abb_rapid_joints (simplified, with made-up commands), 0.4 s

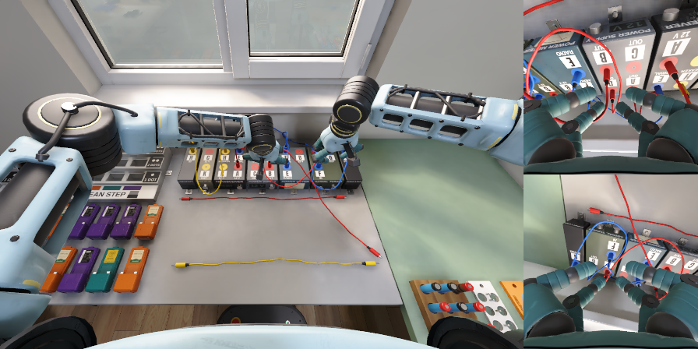R joints 98 46 -103 104 78 -79 -43, 524 -202 199, 25 -10 -96, -20 97 -15, 32, tips 19 -24 109, 19 24 109, -19 15 131, -19 -15 131. L joints 93 11 -112 82 66 -57 -16, 576 -18 135, 47 -9 -88, 18 98 -1, 32, tips 19 24 109, 19 -24 109, -19 -16 131, -19 16 131. Torso joints 724. Base. Head 0 53. Camera 129 -2 635, 60 0 -80, 0 -100 0
T_ROB_R: MoveAbsJ [98.2,46.2,-103.2,104.1,78.1,-79.1,-42.8], v10, fine, tool0;
T_ROB_R: g_MoveTo 32.1;
T_ROB_R: Set_thumb [18.6,-24.1,109.1];
T_ROB_R: Set_index [18.6,24.3,109.2];
T_ROB_R: Set_middle [-18.6,15.2,131.0];
T_ROB_R: Set_ring [-18.6,-15.1,131.0];
T_ROB_L: MoveAbsJ [92.8,11.0,-112.0,82.4,66.5,-56.8,-16.4], v10, fine, tool0;
T_ROB_L: g_MoveTo 31.9;
T_ROB_L: Set_thumb [18.6,24.0,109.2];
T_ROB_L: Set_index [18.6,-24.1,109.0];
T_ROB_L: Set_middle [-18.6,-16.5,131.1];
T_ROB_L: Set_ring [-18.6,15.8,131.1];
Set_torso [723.7];
Set_base [0.0,0.0,0.0];
Set_head [0.0,53.0];

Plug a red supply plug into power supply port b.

T_ROB_R: MoveAbsJ [98.0,43.8,-109.8,103.7,89.3,-97.8,-62.0], v300, fine, tool0;
T_ROB_R: g_MoveTo 31.7;
T_ROB_R: Set_thumb [18.6,-24.2,109.3];
T_ROB_R: Set_index [18.6,23.8,109.3];
T_ROB_R: Set_middle [-18.6,15.5,130.6];
T_ROB_R: Set_ring [-18.6,-15.2,130.9];
T_ROB_L: MoveAbsJ [95.8,13.8,-110.8,85.6,68.6,-58.5,-17.8], v60, fine, tool0;
T_ROB_L: g_MoveTo 32.0;
T_ROB_L: Set_index [18.6,-24.3,109.1];
T_ROB_L: Set_middle [-18.6,-15.5,130.7];
T_ROB_L: Set_ring [-18.6,16.0,130.5];
Set_base [0.1,0.0,0.0];
